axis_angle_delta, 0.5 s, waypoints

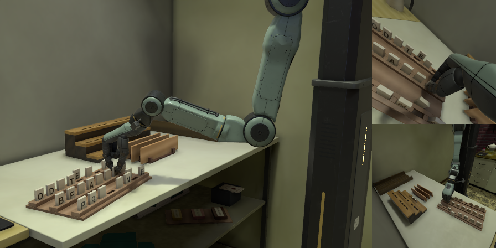R 537 270 51, 5 2 -100, 97 25 5, 0, tips 20 45 149, 22 69 150, 8 52 90, -14 48 79. Base. Camera -456 1198 477, 59 -78 -20, -80 -60 1

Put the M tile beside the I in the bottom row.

position: 0.1 -0.2 3.2; gripper: 0.0; thumb: 0.1 0.6 -0.2; index: 0.1 -0.7 -0.2; middle: 0.0 0.0 -0.6; ring: 0.0 0.0 -0.6
base: 0.0 0.0 0.0
